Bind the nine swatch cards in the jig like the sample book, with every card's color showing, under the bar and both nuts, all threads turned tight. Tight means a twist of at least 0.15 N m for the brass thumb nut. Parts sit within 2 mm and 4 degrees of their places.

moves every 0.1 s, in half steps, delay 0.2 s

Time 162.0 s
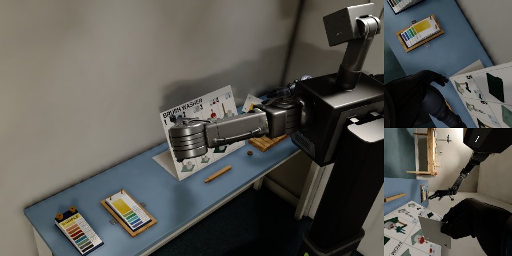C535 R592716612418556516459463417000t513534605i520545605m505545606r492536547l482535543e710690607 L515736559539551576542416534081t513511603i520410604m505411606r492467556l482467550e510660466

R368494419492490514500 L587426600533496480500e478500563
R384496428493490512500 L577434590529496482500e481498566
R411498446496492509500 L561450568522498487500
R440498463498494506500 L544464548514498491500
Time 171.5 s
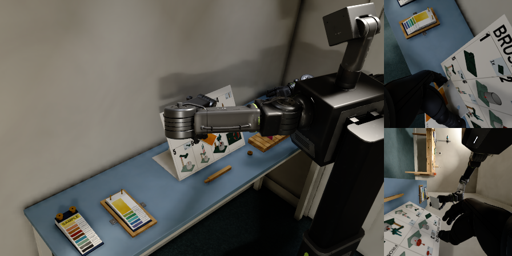C535 R595714613418555516458464417019t513523605i520555605m506556606r492534556l483533550e711689606 L528730577533558574540420545074t514505604i520417605m505420605r491464548l482465544e504660486

R607576597515522476500 L409562385474506515500
R604582598515522476500 L404560391472506517500
R604584598515522476500 L394554401467508520500
R603586597516522475500 L385548414460510523500
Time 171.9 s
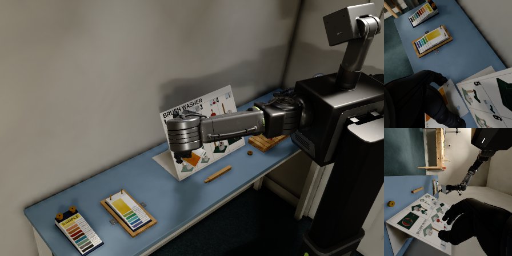C535 R616725632429564530445477420019t513523605i520555605m506556606r492534556l483533550e721683602 L510742554529572562549433555074t513505604i520417605m505419605r491464548l482465544e508660473

R594586588515520476500 L375542424456510525500
R581588575513518480500 L367538434454512528500e483508547
R563584557509514484500 L364536438453512530500e482508561
R542578537506510489500 L360536440452512531500
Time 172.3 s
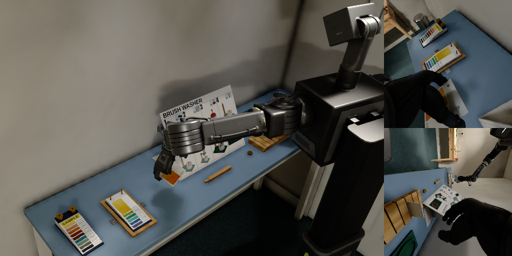C535 R633740649442569544433491426019t513523605i520555605m506556606r492534556l483533550e723683601 L491752537523587544559451564074t512505604i520417605m505419605r491464548l482465544e508661471

R524564518505506494500 L367538444453512530500
R510548507 L383544450458510526500t502490502
R504530501 L407548461466508522500
L435550474477506518500
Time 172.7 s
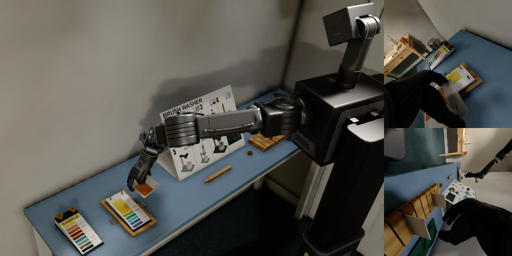C535 R642753657450571550428499430019t513523605i520555605m506556606r492534556l483533550e720688601 L468759526511598517570480569074t512505604i520417605m505419605r491464548l482465544e505663482

L462546484486504512500
L484538495
L494528501
Lt499489501
